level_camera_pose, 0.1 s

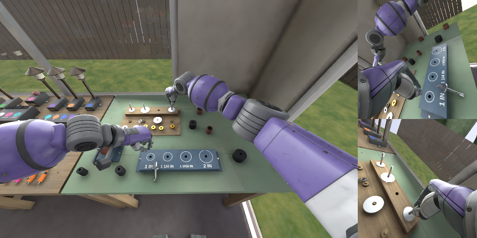R -43 447 521, -3 100 5, -50 -6 86, 0, tips 15 38 124, 16 56 125, 6 44 71, -10 40 63. L -126 425 227, 4 100 4, -79 5 -62, 0, tips 15 -40 124, 16 -55 125, 7 -43 70, -10 -41 62. Base. Head 0 48. Camera 529, 0 74 67, 100 0 0
R489612380497600505450494586000t500500500i500500500m500500500r500500500 L469606307504600504421505438000t500500500i500500500m500500500r500500500 B500500500 E500500

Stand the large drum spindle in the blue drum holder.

Rt501507499i501494498m500500498r500500498 L470607304503600507416506446010t500512500i499490500m500500502r500501504
